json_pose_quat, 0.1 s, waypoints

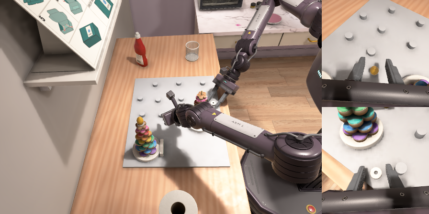R 458 -156 31, 54 46 -71, 64 -77 0, 43. L 670 -46 83, 35 -61 -71, -86 -50 0, 42. Camera 626 551 856, 8 -63 -77, -100 -4 -7
{"right": {"position": [0.458, -0.156, 0.031], "rotation": [0.131, -0.868, -0.316, -0.361], "gripper": 0.043}, "left": {"position": [0.670, -0.046, 0.083], "rotation": [0.190, 0.802, -0.460, 0.330], "gripper": 0.042}}

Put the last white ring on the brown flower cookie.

{"right": {"position": [0.458, -0.156, 0.027], "rotation": [0.133, -0.869, -0.312, -0.360]}, "left": {"rotation": [0.189, 0.802, -0.458, 0.333]}}
